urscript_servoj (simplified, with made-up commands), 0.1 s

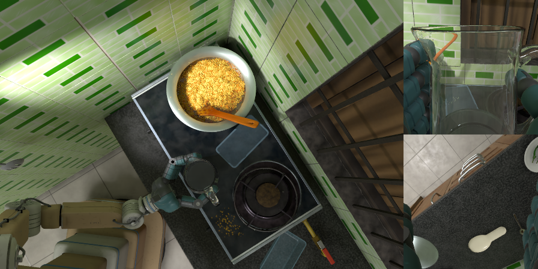R joints 56 16 60 18 -114 -81, 662 -241 270, 0 0 -100, 0 100 0, 156, tips 0 -96 181, 43 93 184, 14 93 184, -14 93 184, -43 93 184. L joints -22 6 95 -118 -38 -139, 433 468 165, 80 59 12, 59 -80 6, 93, tips 0 62 179, 43 -57 183, 14 -57 183, -14 -57 183, -43 -57 183. Torso joints 687. Camera 445 479 1369, -2 10 -100, 99 12 -1
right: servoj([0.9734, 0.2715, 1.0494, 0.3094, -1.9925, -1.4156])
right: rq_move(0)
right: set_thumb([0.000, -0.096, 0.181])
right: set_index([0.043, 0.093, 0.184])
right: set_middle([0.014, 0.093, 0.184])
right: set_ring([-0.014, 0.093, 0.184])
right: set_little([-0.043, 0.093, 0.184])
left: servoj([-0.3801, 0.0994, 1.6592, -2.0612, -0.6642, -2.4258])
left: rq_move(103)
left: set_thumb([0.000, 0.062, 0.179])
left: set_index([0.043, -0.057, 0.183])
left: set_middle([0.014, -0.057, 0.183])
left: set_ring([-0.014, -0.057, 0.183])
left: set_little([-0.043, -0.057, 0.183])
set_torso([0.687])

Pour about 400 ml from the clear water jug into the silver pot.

right: servoj([0.9723, 0.2721, 1.0502, 0.3101, -1.9924, -1.4159])
left: servoj([-0.3705, 0.0938, 1.6114, -2.0975, -0.6756, -2.4032])
left: rq_move(127)
left: set_thumb([0.000, 0.039, 0.179])
left: set_index([0.043, -0.042, 0.182])
left: set_middle([0.014, -0.044, 0.183])
left: set_ring([-0.014, -0.042, 0.182])
left: set_little([-0.043, -0.043, 0.182])
